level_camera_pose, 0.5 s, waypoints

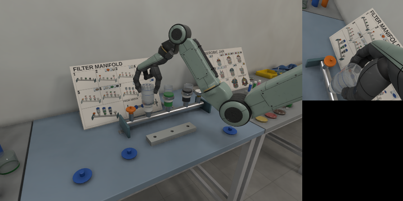R -16 288 718, -1 100 1, -94 -1 35, 50, tips 19 20 148, 31 90 150, 8 89 149, -14 52 67. Camera 473, 0 43 90, 100 0 0
R496572429499600501406499535050t500500500i500500500m500500500r500500500

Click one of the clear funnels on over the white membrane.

R496572429500600500406500535054t500498500i500502500m500502500
